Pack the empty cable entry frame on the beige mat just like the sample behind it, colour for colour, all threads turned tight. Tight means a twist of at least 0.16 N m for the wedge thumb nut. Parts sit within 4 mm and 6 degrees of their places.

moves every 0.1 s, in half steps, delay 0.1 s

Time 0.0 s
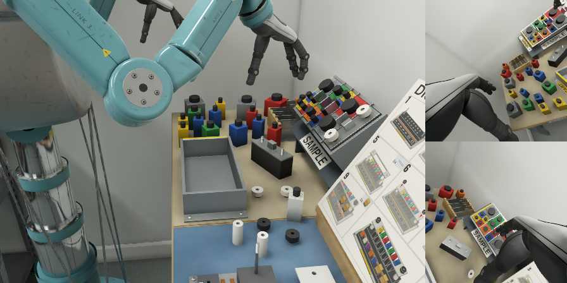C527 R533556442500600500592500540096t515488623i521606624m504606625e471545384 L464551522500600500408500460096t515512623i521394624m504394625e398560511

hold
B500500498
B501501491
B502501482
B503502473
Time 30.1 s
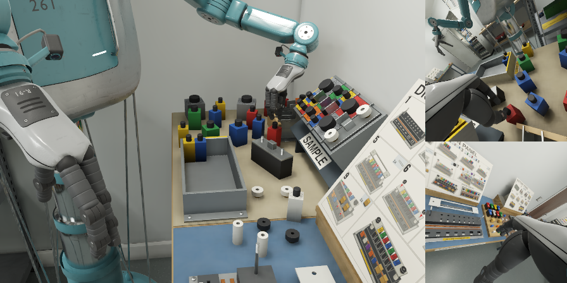C527 R464556327500600500577500436096t515488623i521606624m504606625e384545356 L544598490500600500566501575008t515470624i516437625m506457574e502531534

L500514500t500503500i499497500
L502528499502502499500
L502534499i500497500
L500528500
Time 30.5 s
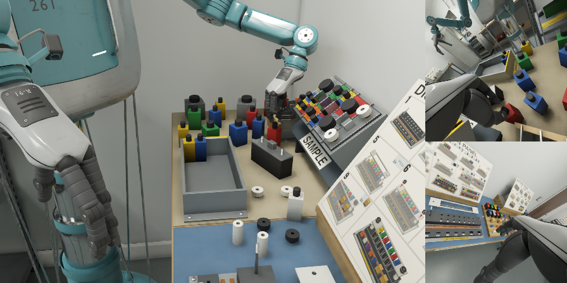C527 R464556327500600500577500436096t515488623i521606624m504606625e384545356 L544601490500600500566500575011t515472624i515435625m506456574e502532533

L500516500
L500506500
hold
hold
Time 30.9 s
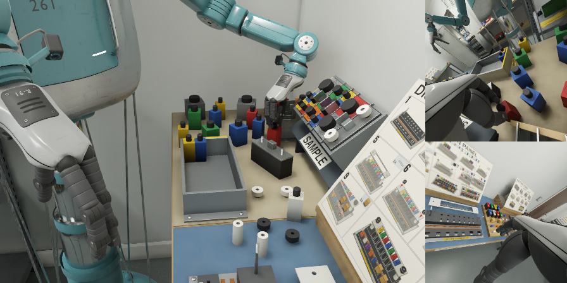C527 R464556327500600500577500436096t515488623i521606624m504606625e384545356 L544605489500600501566500575013t515473624i516434625m506456574e502534531

Lt500497500i499502500
Lt500494500i500505500
hold
Lt500495500i500505500
Lt500496500i500505500
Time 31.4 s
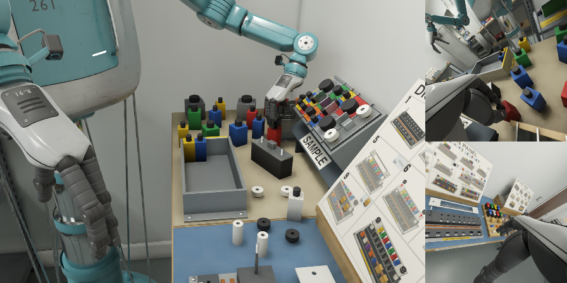C527 R464556327500600500577500436096t515488623i521606624m504606625e384545356 L544605490500600501566500575005t515467624i515438625m506456574e502534531

Lt500496500i500505500
Lt501497499i501504499
Lt501491497i502509497m500500497
Lt502485494i503514494
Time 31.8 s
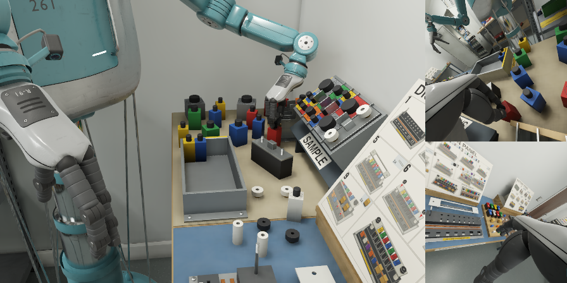C527 R464556327500600500577500436096t515488623i521606624m504606625e384545356 L544605490500600501566500575003t515467625i516440626m506456574e502534531

Li502514494m500500497
L500494500t501484494i502515494m500500497
L500470500t501484495m500500497
L499442498m500500497
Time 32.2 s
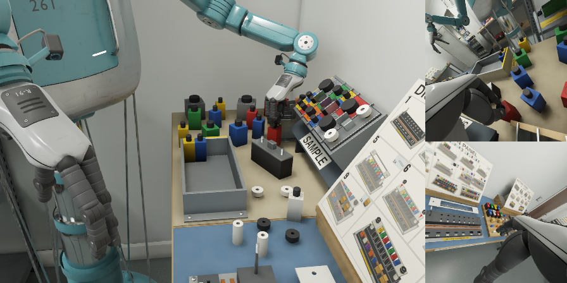C527 R464556327500600500577500436096t515488623i521606624m504606625e384545356 L544604490500600501566499575002t515465624i516441625m506456570e502533531

L486422486500504500500m500500497
L470420471500510500500
L451444450498520501500m500500497
L436472435498530501500
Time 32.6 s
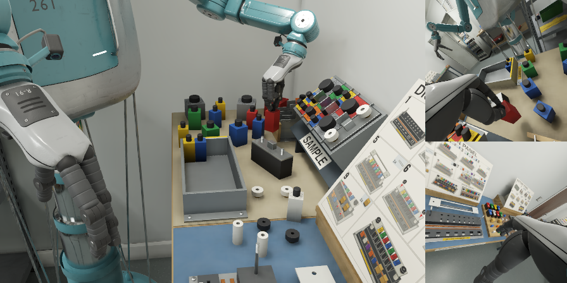C527 R464556327500600500577500436096t515488623i521606624m504606625e384545356 L538588484501600501572499570002t515465624i516441625m507456567e502528538

L425490428501536502500m500500497
L420496430500538500500
L411500440498538501500
L403500449498536501500m500499499
